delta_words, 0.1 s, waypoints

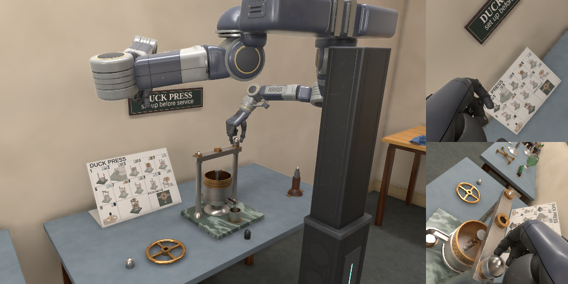R 115 404 1405, 0 100 0, -81 0 -58, 22, tips 15 21 124, 15 73 125, 6 43 74, -10 40 66, -21 39 59. L -232 213 1119, 0 100 0, 36 0 -93, 29, tips 16 -17 107, 16 -77 108, 6 -44 74, -9 -40 66, -21 -39 60. Base. Camera 740, 1 28 96, 100 -2 0

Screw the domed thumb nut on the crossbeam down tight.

R left 1 up 1 near 1 ccw 36t500501500i500500500m500501500r500500498l500500500 L left 1 tipaway 0t500499500i500500500m500500498r500500500l500500500 B500500500
